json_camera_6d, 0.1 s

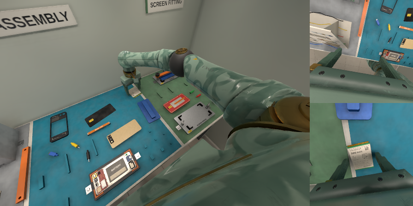R -138 -84 688, 0 63 78, -73 53 -43, 79. L -443 171 156, -1 62 78, 83 -43 35, 110. Base. Camera 1328, 0 -63 -78
{"right": {"position": [-0.138, -0.084, 0.688], "rotation": [0.684, 0.569, -0.457, -0.730, 0.529, -0.433], "gripper": 0.079}, "left": {"position": [-0.443, 0.171, 0.156], "rotation": [-0.553, -0.654, 0.515, 0.833, -0.431, 0.347], "gripper": 0.110}, "base": [0.000, 0.000, 0.000]}

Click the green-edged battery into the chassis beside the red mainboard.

{"right": {"position": [-0.139, -0.082, 0.691], "rotation": [0.678, 0.573, -0.461, -0.735, 0.524, -0.429], "gripper": 0.079}, "left": {"position": [-0.443, 0.171, 0.156], "rotation": [-0.553, -0.654, 0.516, 0.833, -0.431, 0.347], "gripper": 0.110}, "base": [0.000, 0.000, 0.000]}
